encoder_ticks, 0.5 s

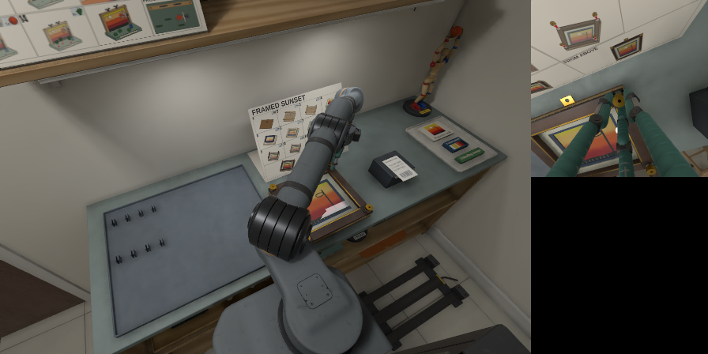R joints -2 54 79 29 -25 85 81, 533 -411 56, 0 0 -100, 37 -93 0, 25. Torso joints 754. Base. Head -26 50. Camera 10 135 823, 57 -28 -77, -43 -90 0
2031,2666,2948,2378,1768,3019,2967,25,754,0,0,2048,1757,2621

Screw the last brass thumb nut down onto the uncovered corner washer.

2004,2696,2993,2273,1737,3094,3647,22,753,0,0,2048,1758,2621
